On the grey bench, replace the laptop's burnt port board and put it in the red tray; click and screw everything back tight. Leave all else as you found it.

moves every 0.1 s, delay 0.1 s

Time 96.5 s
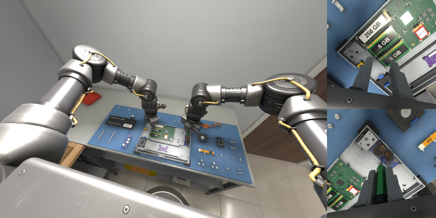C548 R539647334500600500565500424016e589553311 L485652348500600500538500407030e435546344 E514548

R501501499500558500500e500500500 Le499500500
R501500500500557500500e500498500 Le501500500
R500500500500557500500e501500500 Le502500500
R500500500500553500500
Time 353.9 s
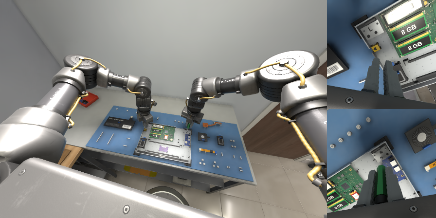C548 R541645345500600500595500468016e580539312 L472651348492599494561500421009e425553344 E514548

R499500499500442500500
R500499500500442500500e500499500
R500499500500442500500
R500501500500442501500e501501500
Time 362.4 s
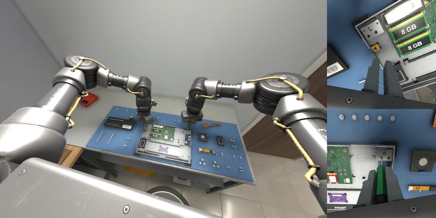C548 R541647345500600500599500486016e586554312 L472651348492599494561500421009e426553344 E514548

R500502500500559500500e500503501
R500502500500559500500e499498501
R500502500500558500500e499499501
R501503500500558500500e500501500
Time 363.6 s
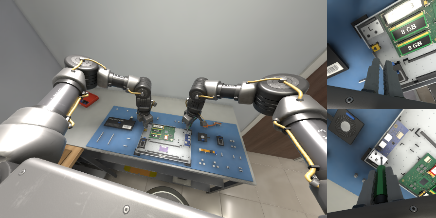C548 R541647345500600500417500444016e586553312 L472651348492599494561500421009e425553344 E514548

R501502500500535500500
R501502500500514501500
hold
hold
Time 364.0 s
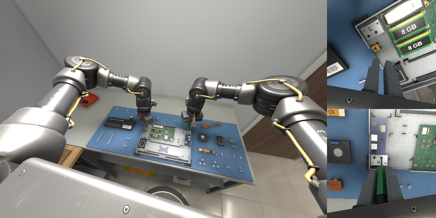C548 R541647345500600500400500492016e587555312 L472652348492599494561500421009e426553344 E514548

hold
R500499500500493500500
R500496500500482500500e499490502
R500496500500466500500e496484501
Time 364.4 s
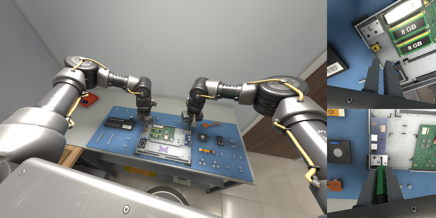C548 R541647345500600500401500489016e587555312 L472651348492599494561500421009e425553344 E514548

R500497499500452500500
R500499499500445500500
R500499500500443500500
R500500500500443500500
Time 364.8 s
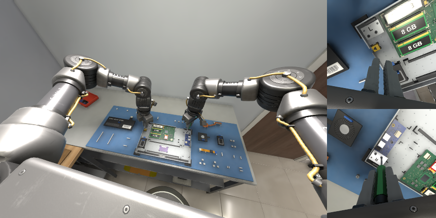C548 R541645345500600500426500433016e585548312 L472651348492599494561500421009e425553344 E514548

R500500500500442500500e492482500
R500500500501442500500
R500499500501442500500
R500499500500442500500
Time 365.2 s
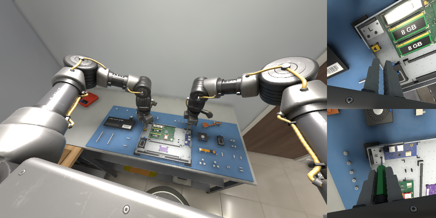C548 R541645344500600500500500400016e582542312 L472651348492599494561500421009e425553344 E514548

R500500500500442500500e497495500
R500500501500443500500e501500500
R500500500500443500500e502502500
R500500500500443500500
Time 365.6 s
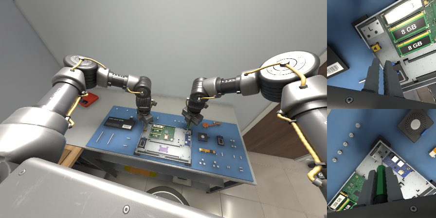C548 R541645345500600500574500433016e580539312 L472651348492599494561500421009e425553344 E514548

R500500499500443500500e501500500
R500499499500443500500e503502500
R500500500500443500500e501501500
R500500501500443500500e500500500
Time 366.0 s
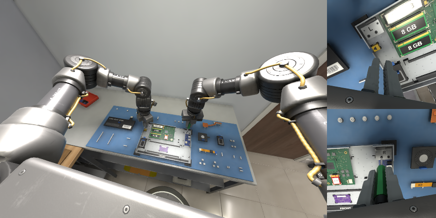C548 R541646344500600500600500509016e581540312 L472651348492599494561500421009e425553344 E514548

R499500500500443500500e499499500
R499499499500442500500e500499500
R500499499500442500500e501501500
R500500500500443500500e500500500
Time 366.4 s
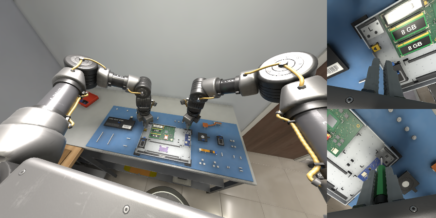C548 R541646345500600500551500586016e580540312 L472651348492599494561500421009e425553344 E514548

R500501500500447500500e500501500
R500501500500465500500
R500502499
R500502500
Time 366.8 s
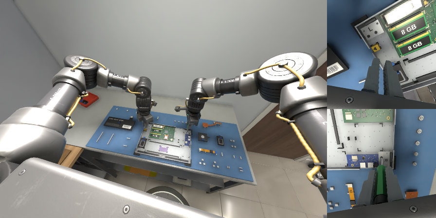C548 R541646345500600500494500600016e580540312 L472651348492599494561500421009e425553344 E514548

R500503500
hold
hold
R500502500500507501500
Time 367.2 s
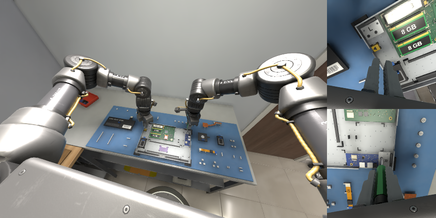C548 R541647345500600500493500600016e580540312 L472651348492599494561500421009e425553344 E514548

R500502500500517501500
R500502500500534500500
R500502500500549500500
R500502500500557501500
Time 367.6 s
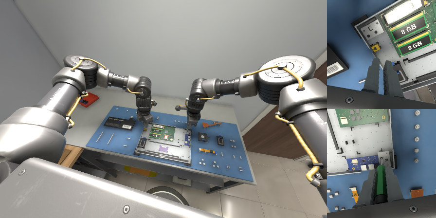C548 R541647345500600500517500599016e581542313 L472651348492599494561500421009e425553344 E514548

R501503500500558501500
R500503500500558500500
R500502500500559500500
R500502500500558500500
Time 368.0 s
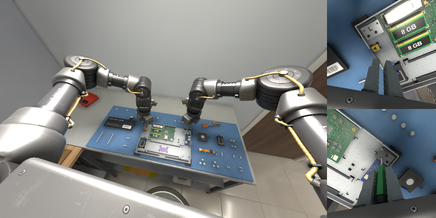C548 R541647345500600500584500555016e584549312 L472651348492599494561500421009e425553344 E514548

R501502500500558501500
R501502500500558501500e504505499
R501502500500558501500
R500502500500559500500e500500500
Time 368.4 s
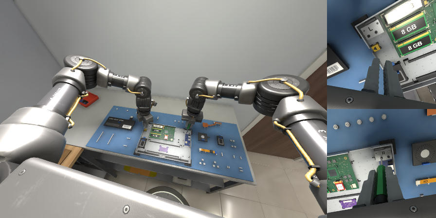C548 R541647345500600500597500475016e586554312 L472651348492599494561500421009e425553344 E514548

R500502500500559500500e499497501
R500502500500559500500e499499501
R500502500500558500500e499500500 Le500499501
R501502500500558500500e500502501
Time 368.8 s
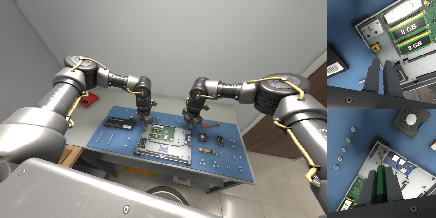C548 R541647345500600500546500411016e587554312 L472651348492599494561500421009e425553344 E514548

R501502500500559500500e500501501
R501502500500559500500e501503500
R500503500500558500500e499501501
R500502500500558500500e499500501
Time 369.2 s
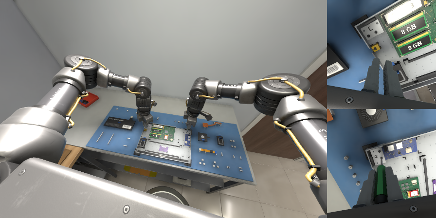C548 R541647345500600500466500406016e587553312 L472651348492599494561500421009e425553344 E514548

R500502500500559500500e499501501
R500502500500558500500e501505499
R500502500500555501500e502502500
R501502500500535501500
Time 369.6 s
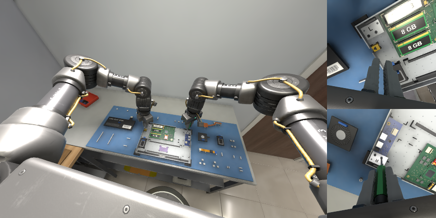C548 R541647345501600500404501471016e586554312 L472651348492599494561500421009e426553344 E514548

R501502500500514500500
hold
hold
R500499500500493500500
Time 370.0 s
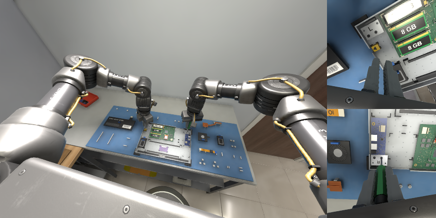C548 R541646345500600500400500492016e586553312 L472651348492599494561500421009e425553344 E514548

R500496500500482500500
R501496500500466500500
R501498499500452500500e498485501
R500499499500444500500
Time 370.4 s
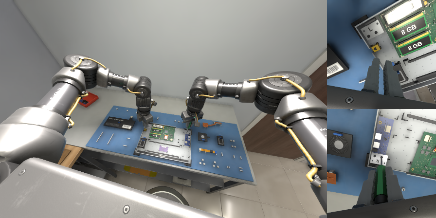C548 R541645345500600500406500467016e586551312 L472651348492599494561500421009e425553344 E514548

R500499500500442500500
R500500500500443500500e493485500
R500499501500443500500
R500499500500443500500
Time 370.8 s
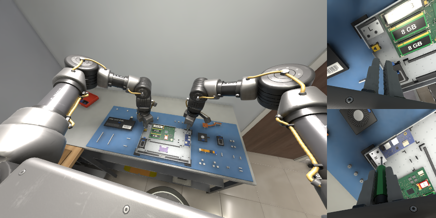C548 R541646345500600500460500408016e584545312 L472651348492599494561500421009e425553344 E514548

R500499500500443500500e491484500
R500500499500443500500e495491500
R500500500500442500500e500499500
R500500500500443500500
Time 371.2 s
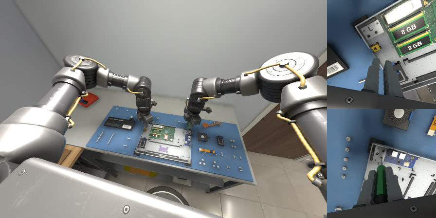C548 R541646345500600500550500413016e581540312 L472651348492599494561500421009e426553344 E514548

R500500501500442500500e500499500
R499500500500443500500e500500500
R500500499500443500500e501501500
R500499500500443500500e499499500
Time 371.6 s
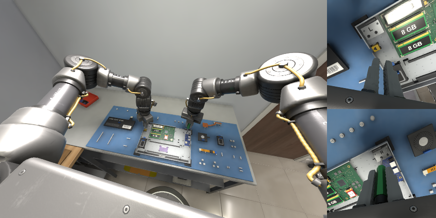C548 R541646345500600500598500478016e580540312 L472651348492599494561500421009e425553344 E514548

R500499500500442500500e500500500
R500500500500442500500e500500500
R500500499500442500500e501501500
R500500499500443501500
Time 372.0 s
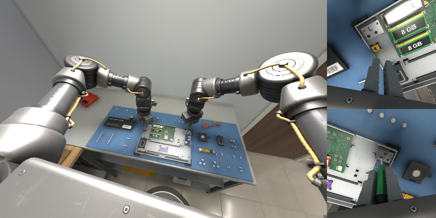C548 R541646345500600500587500549016e580540312 L472651348492599494561500421009e425553344 E514548

R500500500500443501500e499499500
R500499500500442500500e501502500
R500500499500447500500e502502500
R500501499500465500500
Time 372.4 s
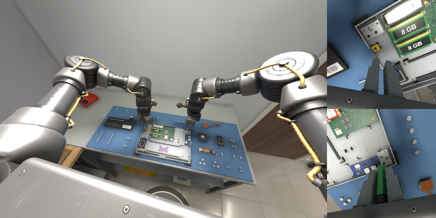C548 R541645345500600500523500597016e580540312 L472651348492599494561500421009e425553344 E514548

R500502500500486500500
R500503500
R500503500
hold
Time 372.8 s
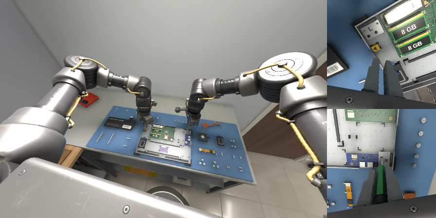C548 R541646345500600500492500600016e580540312 L472651348492599494561500421009e425553344 E514548

R500501500500500500500
hold
hold
R500503500500508500500
R500505500500517500500
